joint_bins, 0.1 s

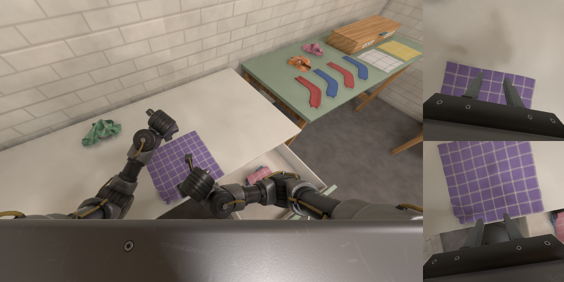R joints 32 1 -94 115 46 -106 22, 321 79 906, 32 19 -93, 52 -86 0, 44. L joints 20 11 -24 104 -13 -102 65, 551 221 905, 37 22 -90, 51 -86 0, 44. Torso joints 844. Base. Head 0 57. Camera 120 1 1527, 54 0 -84, 0 -100 0

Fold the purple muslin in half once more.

124 128 131 126 129 130 123 102 128 127 129 125 128 129 127 103 128 128 128 128 128 128
